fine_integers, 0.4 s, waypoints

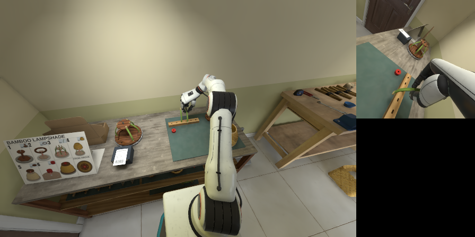R 731 -72 173, 12 4 -99, 0 100 4, 0, tips 21 51 176, 23 79 178, 9 62 91, -14 59 81, -31 59 73. Base. Camera 22 140 823, 69 -14 -71, -19 -98 0
73144,-7197,17253,-21,30233,627,0,2110,5113,17583,2332,7937,17781,916,6225,9105,-1372,5869,8076,-3080,5855,7308,0,0,0

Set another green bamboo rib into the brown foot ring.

71927,-7023,17580,-54,30334,671,0,2261,6012,17345,2480,7053,17495,911,6267,8938,-1475,6066,7909,-3024,5852,7287,7,6,4
